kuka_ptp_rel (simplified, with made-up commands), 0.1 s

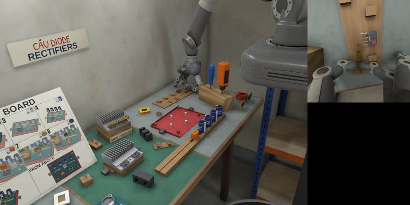R joints 38 68 8 82 -23 36 -14, 574 -325 12, 0 0 -100, 95 -32 0, 5, tips 0 -16 157, 30 112 168, 0 12 159, -30 106 170. Torso joints 911. Base. Camera -41 796 570, 56 -70 -44, -80 -60 -7

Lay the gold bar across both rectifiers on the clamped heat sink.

PTP_REL {A1 -0.03, A2 -0.14, A3 -0.01, A4 0.18, A5 0.03, A6 -0.06, A7 0.06}
GRIP(0.0)
